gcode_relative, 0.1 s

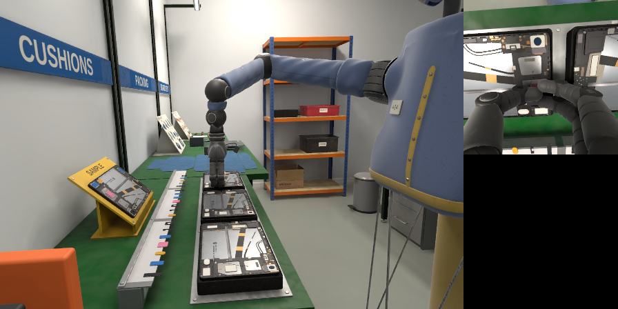R 671 -332 838, 0 0 -100, 12 99 0, 0, tips 0 -9 156, 15 4 158, -15 4 158. Base. Camera 692 769 1163, -7 -98 -18, -100 7 -3

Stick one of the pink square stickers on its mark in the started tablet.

G91 G1 X0.3 Y-0.1 Z5.2 A0.0 B0.0 C0.2 S0.0
M100 (thumb) 0.0 -4.9 1.0
M100 (index) 0.0 5.5 1.0
M100 (middle) 0.0 5.5 1.0
